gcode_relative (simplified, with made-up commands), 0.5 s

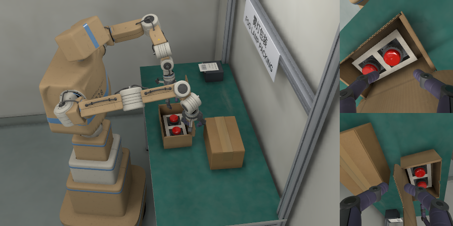R 562 -147 1038, 6 38 -92, -99 12 -2, 26, tips 0 -22 146, 0 21 147. L 446 98 941, 15 -19 -97, 35 93 -12, 58, tips 0 37 146, 0 -37 146. Base. Camera 576 -1431 2340, -7 72 -69, 100 9 -1

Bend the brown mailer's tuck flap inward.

T1 G91 G1 X0.3 Y1.6 Z0.0 A0.0 B0.0 C0.0 S25.9
T2 G91 G1 X0.7 Y82.9 Z40.8 A-18.4 B22.0 C16.4 S30.9
T2 M100 (thumb) 0.0 -7.8 0.1
T2 M100 (index) 0.0 5.6 0.1
